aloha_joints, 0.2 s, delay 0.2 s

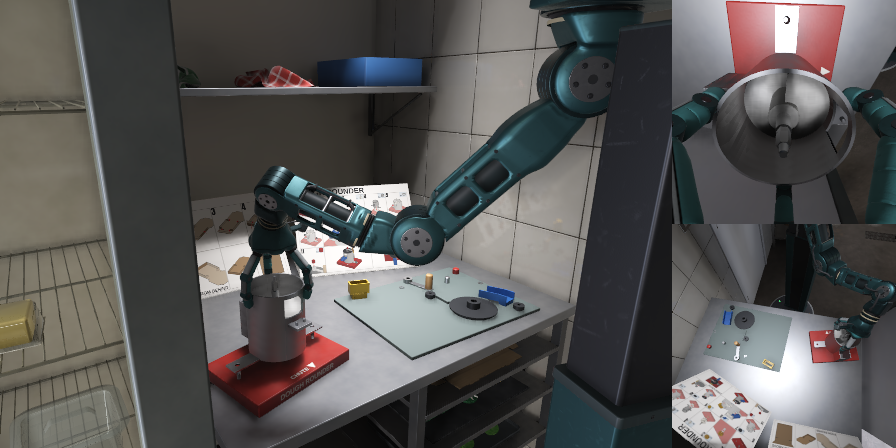R joints -63 36 78 -34 -91 -128, 372 434 194, 0 0 -100, -100 -5 0, 118, tips 0 -68 153, 58 34 153, -58 34 153. Torso joints 793. Base. Camera -501 546 601, 92 -26 -29, -27 -96 -1
[-1.095, 0.629, 1.355, -0.587, -1.581, -2.231, 0.80, 0.000, -0.068, 0.153, 0.058, 0.034, 0.153, -0.058, 0.034, 0.153, 0.793, 0.000, 0.000, 0.000]

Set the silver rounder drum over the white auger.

[-1.097, 0.621, 1.362, -0.591, -1.570, -2.234, 0.70, 0.000, -0.031, 0.150, 0.010, 0.006, 0.142, -0.010, 0.006, 0.143, 0.793, 0.000, 0.000, 0.000]
